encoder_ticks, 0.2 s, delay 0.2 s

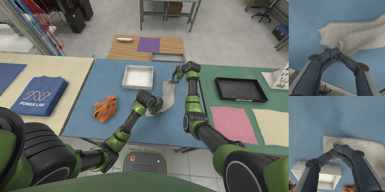R joints 2 30 73 24 -66 163, 708 -175 871, -2 22 -98, -96 -28 -5, 0, tips 0 -8 146, 12 3 147, -12 3 147. L joints -32 1 115 19 -80 153, 429 -36 870, 0 -1 -100, 48 -88 1, 0, tips 0 8 145, 12 -4 147, -12 -4 147. Torso joints 610. Base. Camera 102 6 1601, 52 5 -85, 9 -100 0
2074,2390,2879,2324,1301,3902,0,0,-8,146,12,3,147,-12,3,147,1687,2057,3359,2266,1137,3791,0,0,8,145,12,-4,147,-12,-4,147,610,0,0,2048

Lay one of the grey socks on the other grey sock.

2062,2431,2719,2393,1397,3870,0,0,24,125,12,-21,133,-12,-21,133,1753,2018,3307,2326,1223,3694,0,0,-22,126,12,20,132,-12,21,132,610,0,0,2048
